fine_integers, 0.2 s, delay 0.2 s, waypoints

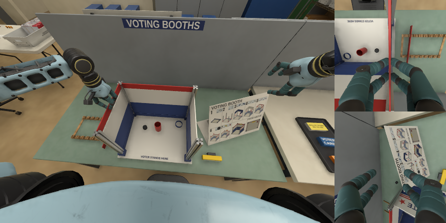R 487 -397 478, 52 -7 -85, -85 0 -52, 56, tips 19 -37 131, 19 36 131, -19 36 131, -19 -36 131. L 435 305 347, 0 -2 -100, 2 100 -2, 0, tips 19 6 130, 19 -7 131, -19 -7 131, -19 6 130. Base. Camera 124 4 777, 55 4 -83, 7 -100 0
48748,-39688,47836,-19142,19539,-6178,5650,1912,-3660,13095,1857,3610,13076,-1857,3618,13117,-1857,-3619,13094,43461,30528,34673,-331,-31406,274,0,1864,571,13047,1857,-727,13082,-1857,-701,13118,-1857,610,13017,0,0,0

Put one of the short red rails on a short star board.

48716,-39662,47857,-19203,19520,-6141,5686,1910,-3713,13092,1857,3628,13066,-1857,3629,13108,-1857,-3702,13092,43419,30529,33969,-519,-31442,425,0,1862,-1944,11442,1857,3273,9582,-1857,3237,9885,-1857,-2898,10312,2,-6,2
